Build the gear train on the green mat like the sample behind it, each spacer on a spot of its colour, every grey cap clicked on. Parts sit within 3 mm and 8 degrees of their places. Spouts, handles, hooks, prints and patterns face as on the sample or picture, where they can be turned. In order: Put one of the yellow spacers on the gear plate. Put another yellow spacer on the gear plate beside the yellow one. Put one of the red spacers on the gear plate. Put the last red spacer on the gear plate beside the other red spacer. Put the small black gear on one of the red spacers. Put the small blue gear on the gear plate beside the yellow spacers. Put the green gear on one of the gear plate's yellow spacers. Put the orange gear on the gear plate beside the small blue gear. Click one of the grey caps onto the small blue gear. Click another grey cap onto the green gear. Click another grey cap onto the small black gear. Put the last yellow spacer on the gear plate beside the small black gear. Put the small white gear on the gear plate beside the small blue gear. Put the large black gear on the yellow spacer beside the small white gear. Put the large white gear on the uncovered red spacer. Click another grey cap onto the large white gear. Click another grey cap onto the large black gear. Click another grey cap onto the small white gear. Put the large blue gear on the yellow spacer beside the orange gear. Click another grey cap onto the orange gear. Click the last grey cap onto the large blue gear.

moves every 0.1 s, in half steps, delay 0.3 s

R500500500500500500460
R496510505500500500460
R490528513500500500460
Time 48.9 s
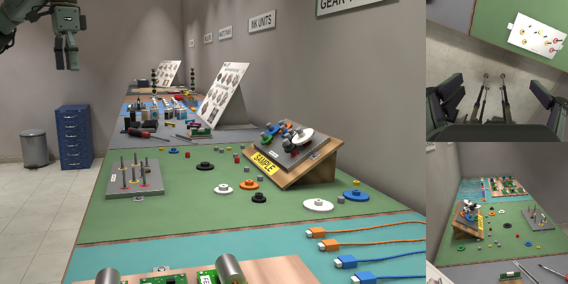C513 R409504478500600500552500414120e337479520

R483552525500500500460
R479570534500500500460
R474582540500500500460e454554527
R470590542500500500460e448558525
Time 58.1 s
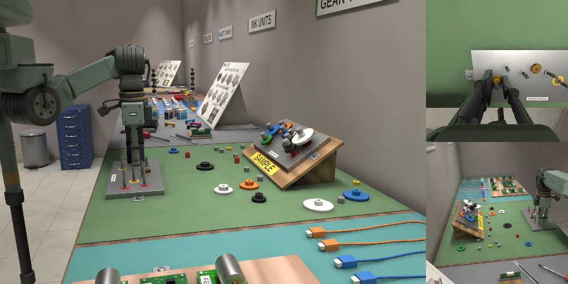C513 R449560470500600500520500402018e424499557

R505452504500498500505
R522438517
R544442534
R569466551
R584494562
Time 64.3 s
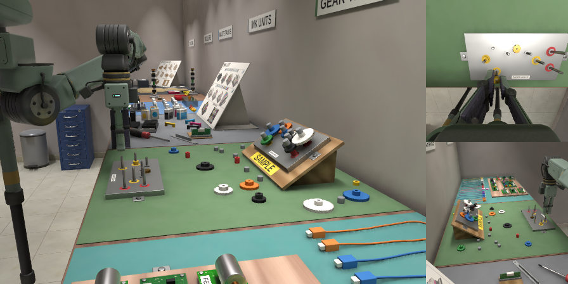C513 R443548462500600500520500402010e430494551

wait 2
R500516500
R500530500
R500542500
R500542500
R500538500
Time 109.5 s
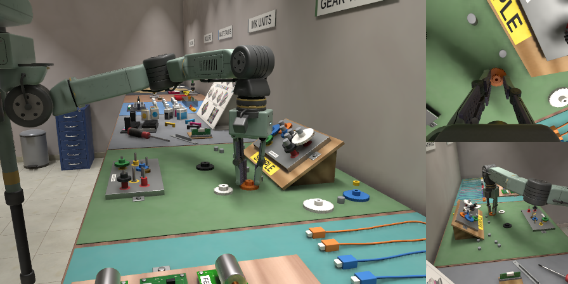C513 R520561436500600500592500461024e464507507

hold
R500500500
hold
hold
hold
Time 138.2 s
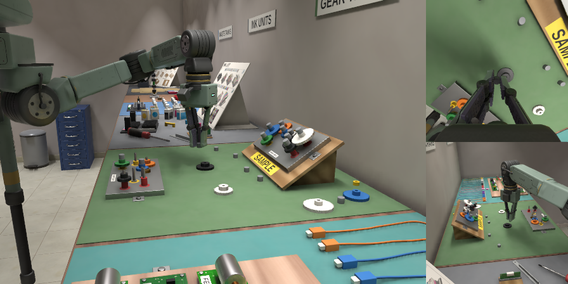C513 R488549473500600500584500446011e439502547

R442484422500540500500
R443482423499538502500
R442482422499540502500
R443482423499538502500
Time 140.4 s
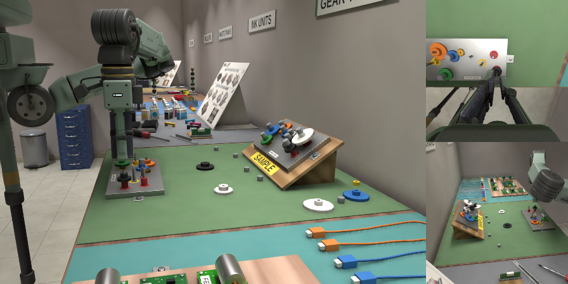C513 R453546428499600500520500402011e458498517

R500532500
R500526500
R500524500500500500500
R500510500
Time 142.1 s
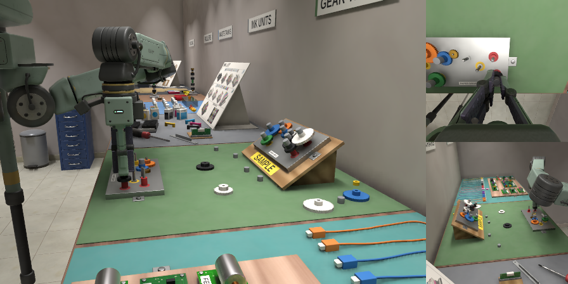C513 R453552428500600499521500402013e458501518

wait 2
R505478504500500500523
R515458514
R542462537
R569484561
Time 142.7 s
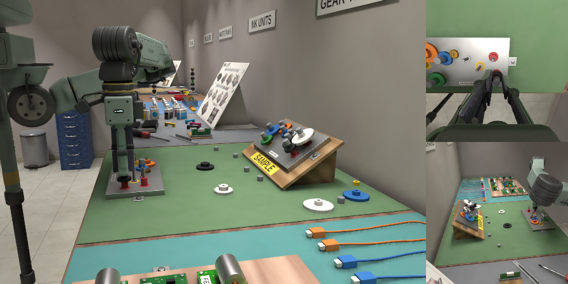C513 R453552428500600500521500402019e458500518

R584498575
R584504578
R584506578e468504551
R585508576e465484542
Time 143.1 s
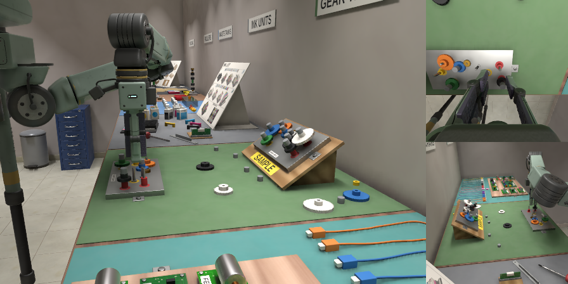C513 R463545437500600499521499402042e454502527

R587506577e470490535
R587506577
R588508578
R584508575
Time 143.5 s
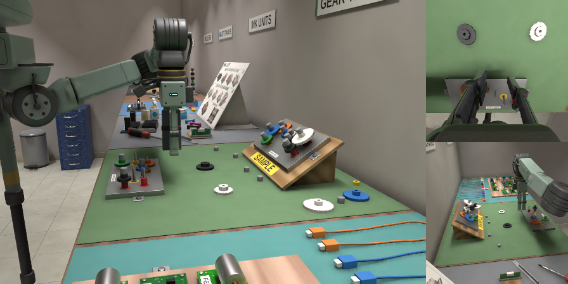C513 R483547455499600499521499402042e448502536

R582508574
R574512565
R550518544
R527520524
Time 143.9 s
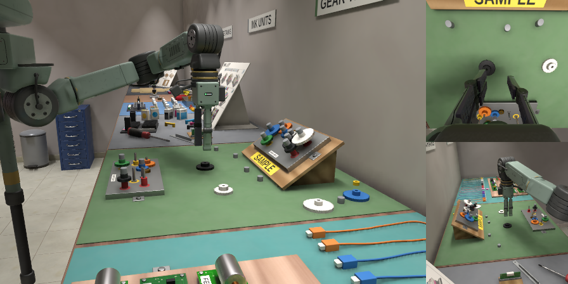C513 R499548469499600499521499402042e446505540

R511512509
hold
hold
hold
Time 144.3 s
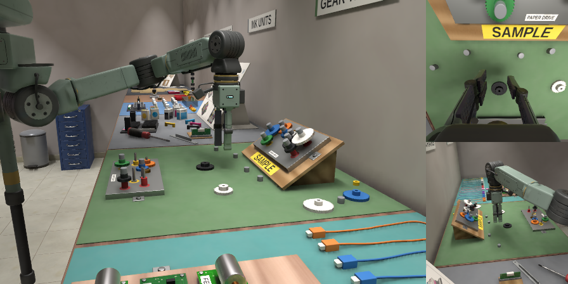C513 R509551477499600499521499402042e446508540

hold
hold
R500500497
hold
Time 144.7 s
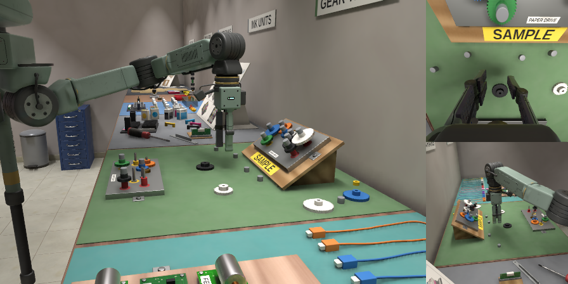C513 R509551477500600499521500402042e446508540

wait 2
B500499500
B500495500
B502490500
B503486500
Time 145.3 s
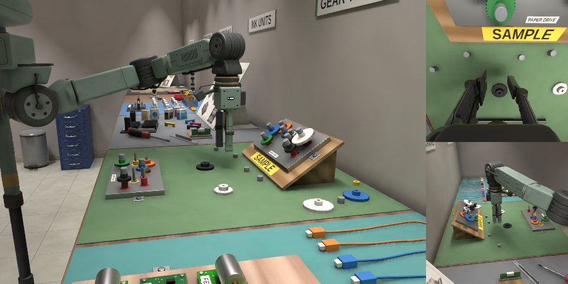C513 R509551477500600499521499402042e447508540

B504481500
B505476500
B506471500
B506468500
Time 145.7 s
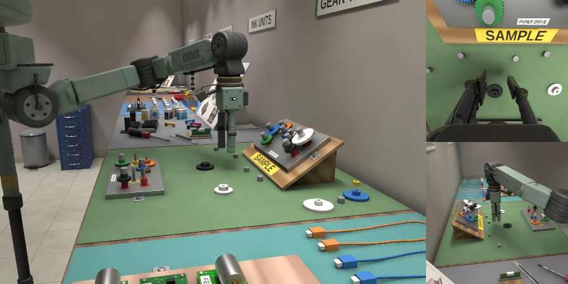C513 R511551472500600499521499402042e449508535

B507465500
B508463500
B508459500
B508457500
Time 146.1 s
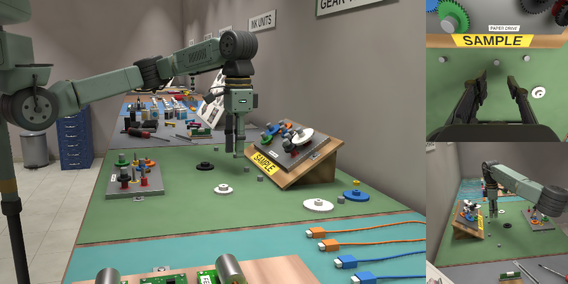C513 R516551459500600499521499402042e454508523

B509456500
B509456501
B509456501
B509455500
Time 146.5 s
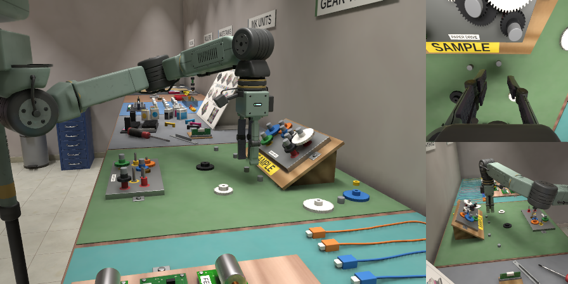C513 R523551443500600499521499402042e461508506

B509457500
B509458500
B508460500
B507462500
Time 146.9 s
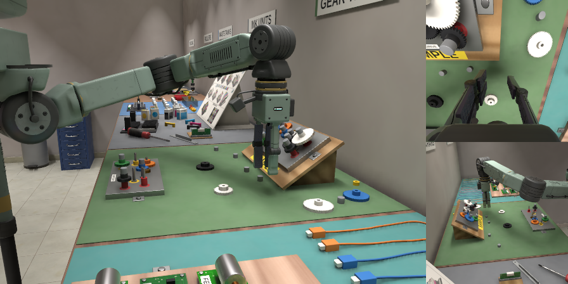C513 R531551425500600499521500402042e469508489

B507466500
B506469500
B505473500
B504477500
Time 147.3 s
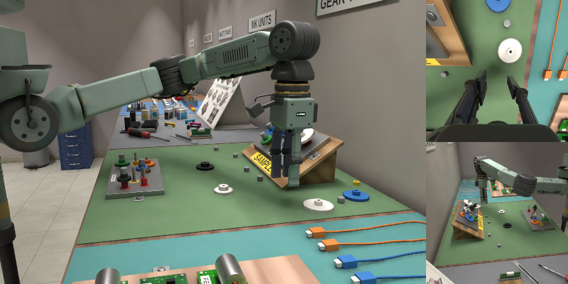C513 R538551409500600500521500402042e475508474

B504482500
B503487500
B502492500
hold
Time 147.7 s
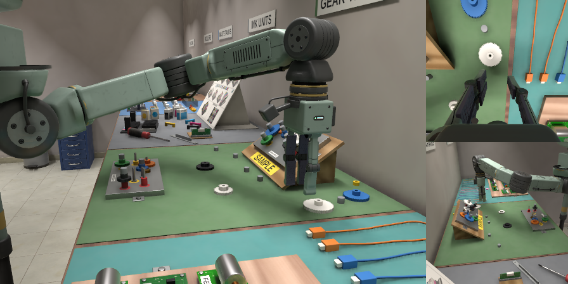C513 R542551401500600500521500402042e479508465

hold
hold
hold
hold
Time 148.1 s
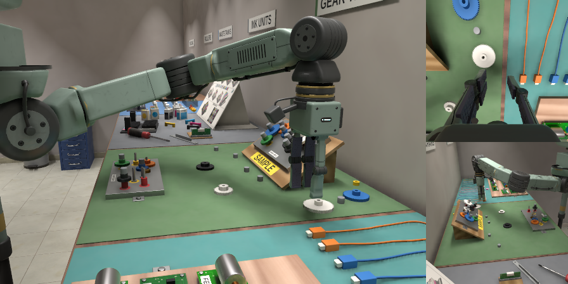C513 R543551399500600500521500402042e480508463

R519502515
R541504532
R568508550
R583512559
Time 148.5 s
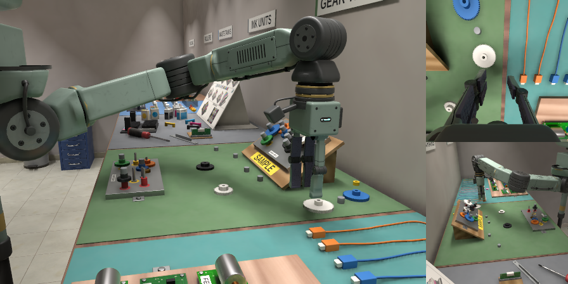C513 R544551400500600499521500402042e480508463

R591512568
R594512565
R596510559
R595510548
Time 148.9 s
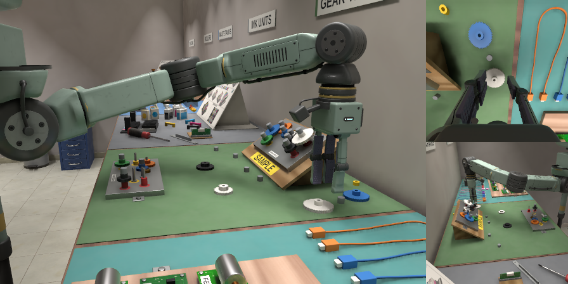C513 R562554413499600499521499402042e484509458

R580508534
R560508526
R533506533
R510506543
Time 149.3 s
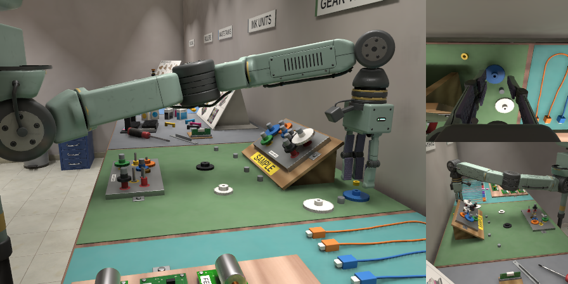C513 R579556422498600499521499402042e493510444

R496504550
R491506554
R490504543
R494504528
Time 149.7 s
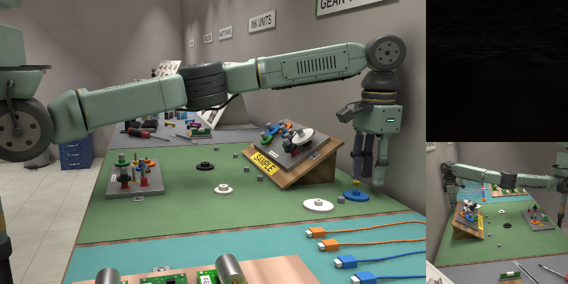C513 R582557430499600499521499402042e494511442

R497502513
hold
hold
hold
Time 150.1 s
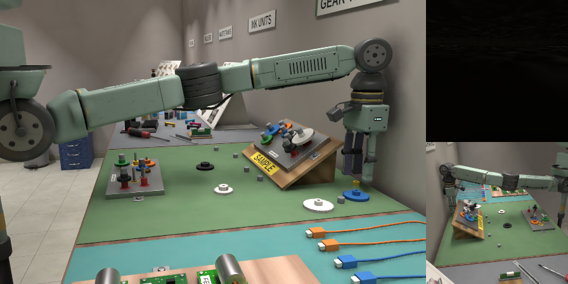C513 R581558437500600499521499402042e492511446

hold
hold
hold
R500500503
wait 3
R497506510500500500492
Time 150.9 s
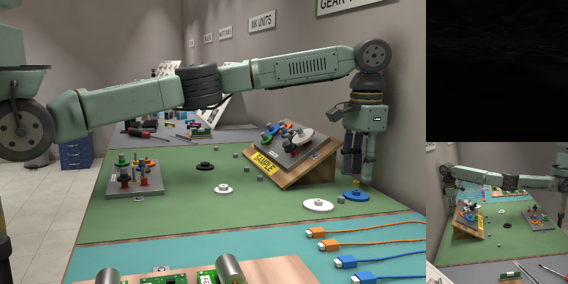C513 R581558437500600499521499402042e492511446

R494512518500500500484
R495520516
R498520506500500500483
R499518502
R499512502
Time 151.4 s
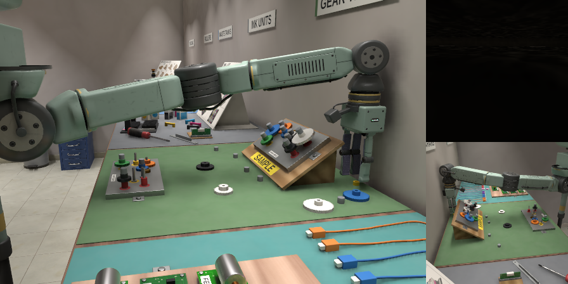C513 R580559439500600499521499402032e491513448

R500506500
hold
R501500498500500500481
hold
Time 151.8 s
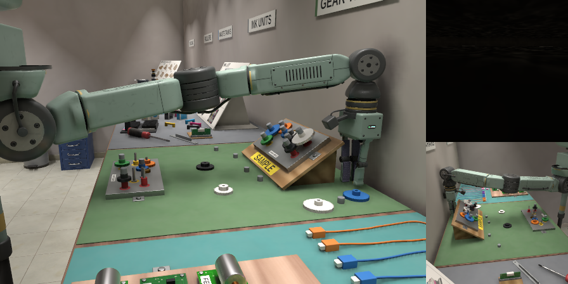C513 R580563440500600499521500402019e491514449

hold
hold
hold
hold
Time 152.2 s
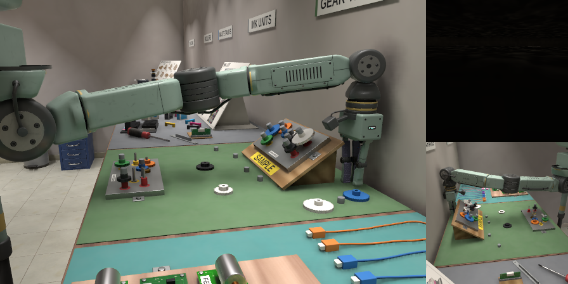C513 R580563440500600499521500402013e491514449

hold
hold
R503482492
R506466482
R511466463
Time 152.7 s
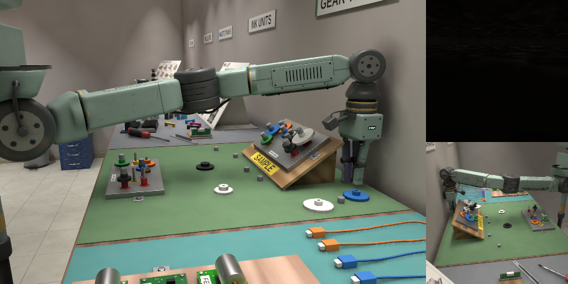C513 R580563440500600499521500402013e491514449

R512480449
R514492440
R511494440
R498492450
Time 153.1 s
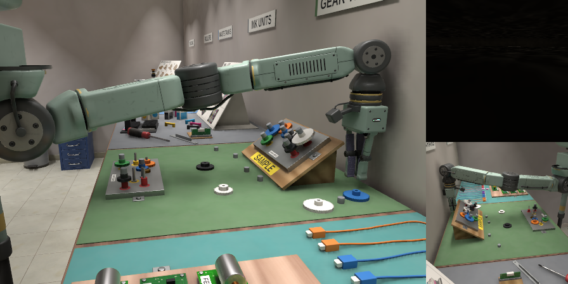C513 R582557434500600499521499402013e494511443

R478492463
R451490475
R427488484
R405486492
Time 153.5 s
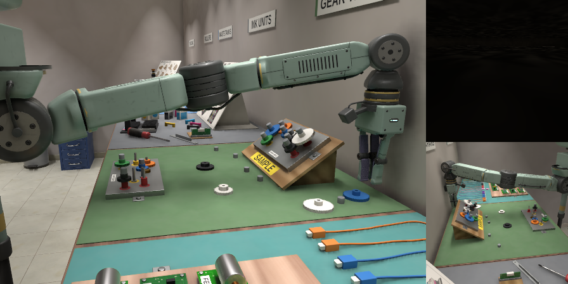C513 R582556423500600500521500402013e494510441

R388486497
R383486508498496503500
R384488519498490503500e419484582
R384490529498482503500e413470574
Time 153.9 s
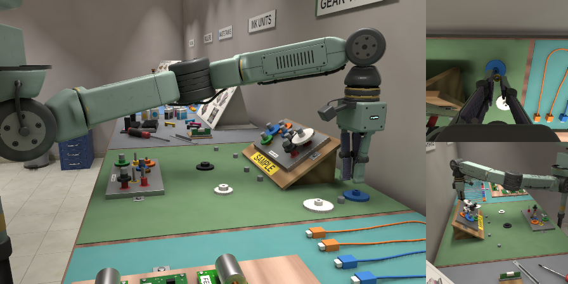C513 R566553420501600500521500402013e483509460

R383492534500478503500e406472569
R385492535500476503500e407482562
R386492536499476504500
R386492536498476503500
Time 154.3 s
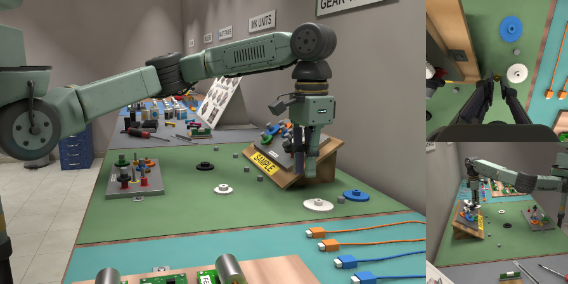C513 R539551425501600500531499405013e465504476

R385492538499476502500
R386492536500476503500
R386490536499476504500
R385490535500476503500
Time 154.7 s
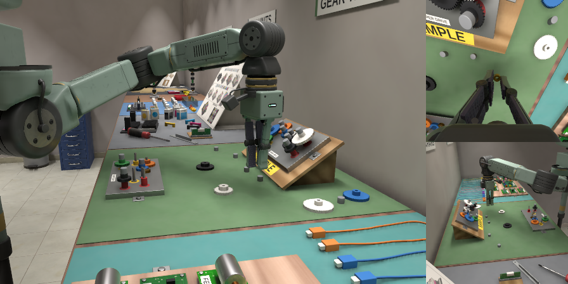C513 R518549432501600500545499411013e444502487

R386492536499476502500
R387492534499476502500
R389492536499478502500
R393498534500480503500e364494486
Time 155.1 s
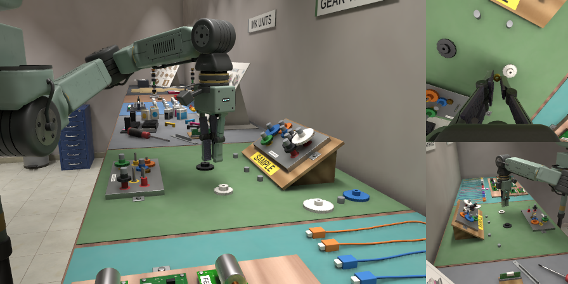C513 R495547439501600500560500420013e420503493

R403504531499484504500e367482473
R426508524e401492474
R456508514
R479508507
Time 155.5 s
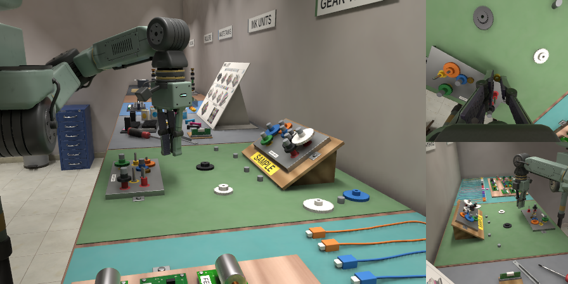C513 R470547447500600500572500431013e392503491

hold
hold
hold
B496498500
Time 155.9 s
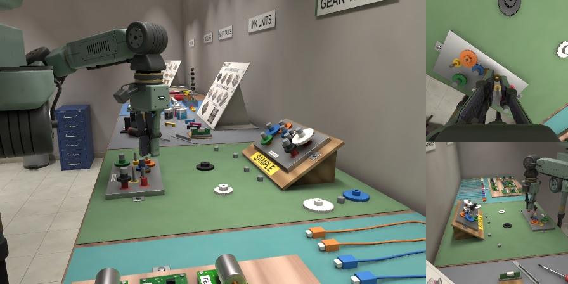C513 R464548449499600499573500432013e385504489

B487491500
B476482500
B470478499
B474481499
B487490500
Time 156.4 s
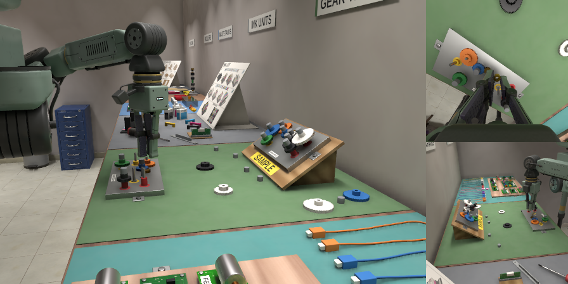C513 R460548445499600499573500432013e381504485

hold
R503502502
hold
hold
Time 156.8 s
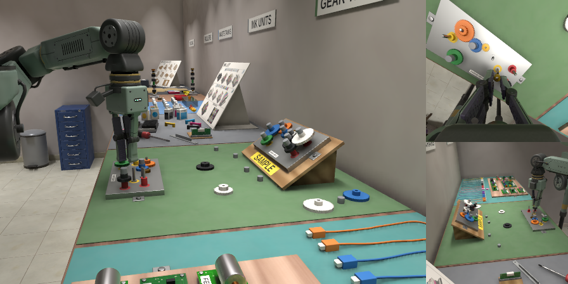C513 R454548437500600500573500431013e375504478

hold
hold
R500498497
R499498494
